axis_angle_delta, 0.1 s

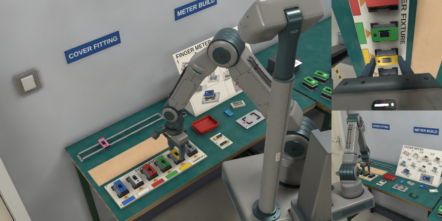R 319 359 40, 1 0 -100, 91 41 1, 59. Base. Camera -796 545 1174, 77 -11 -63, -21 -98 -8

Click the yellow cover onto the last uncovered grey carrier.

position: 0.0 0.0 -0.1; rotation: 0.57 -0.46 0.68 0.2; gripper: 7.4
base: 0.0 0.0 0.0
